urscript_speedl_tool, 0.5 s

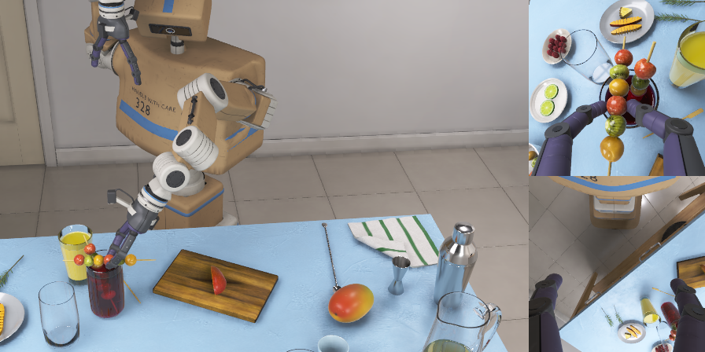R -327 851 1711, 0 100 0, 81 0 -59, 126, tips 0 -74 146, 0 74 147. L -277 1074 1258, -53 80 -27, -18 21 96, 20, tips 0 19 146, 0 -18 146. Camera 1233, 3 56 83, 100 -5 0

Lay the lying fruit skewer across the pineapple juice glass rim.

speedl(in_tool([0.000, 0.000, 0.000, 0.00, 0.00, 0.00]), a=5) # right
rq_move(0) # right
set_thumb([0.000, 0.000, 0.000]) # right
set_index([0.000, 0.000, 0.000]) # right
speedl(in_tool([0.032, -0.012, -0.045, 0.00, 0.00, 0.00]), a=5) # left
rq_move(245) # left
set_thumb([0.000, -0.002, 0.000]) # left
set_index([0.000, 0.000, 0.000]) # left
